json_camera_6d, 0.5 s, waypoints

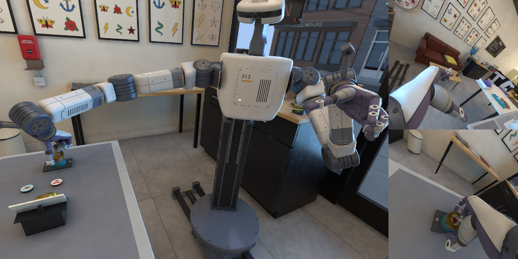R -493 103 706, -7 91 41, -20 -42 89, 41, tips 12 9 115, 15 87 119, 6 43 68, -10 40 59, -22 40 54. L 309 -33 420, -84 41 -35, -50 -35 79, 96, tips 15 12 123, 21 -106 124, 4 -106 125, -13 -107 122, -28 -104 102. Base. Camera 449, 7 -91 -41
{"right": {"position": [-0.493, 0.103, 0.706], "rotation": [-0.977, 0.020, -0.213, -0.202, -0.417, 0.886], "gripper": 0.041, "thumb": [0.012, 0.009, 0.115], "index": [0.015, 0.087, 0.119], "middle": [0.006, 0.043, 0.068], "ring": [-0.010, 0.040, 0.059], "little": [-0.022, 0.040, 0.054]}, "left": {"position": [0.309, -0.033, 0.420], "rotation": [-0.199, -0.841, -0.502, -0.500, -0.354, 0.791], "gripper": 0.096, "thumb": [0.015, 0.012, 0.123], "index": [0.021, -0.106, 0.124], "middle": [0.004, -0.106, 0.125], "ring": [-0.013, -0.107, 0.122], "little": [-0.028, -0.104, 0.102]}, "base": [0.000, 0.000, 0.000]}

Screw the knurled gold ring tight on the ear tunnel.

{"right": {"position": [-0.492, 0.098, 0.704], "rotation": [-0.493, 0.330, -0.805, -0.868, -0.258, 0.425], "gripper": 0.042, "thumb": [0.014, 0.008, 0.117], "index": [0.015, 0.087, 0.119], "middle": [0.006, 0.043, 0.074], "ring": [-0.010, 0.040, 0.064], "little": [-0.021, 0.040, 0.058]}, "left": {"position": [0.309, -0.033, 0.420], "rotation": [-0.199, -0.841, -0.502, -0.500, -0.354, 0.790], "gripper": 0.096, "thumb": [0.015, 0.012, 0.123], "index": [0.021, -0.106, 0.124], "middle": [0.004, -0.106, 0.125], "ring": [-0.013, -0.107, 0.122], "little": [-0.028, -0.104, 0.102]}, "base": [0.000, 0.000, 0.000]}
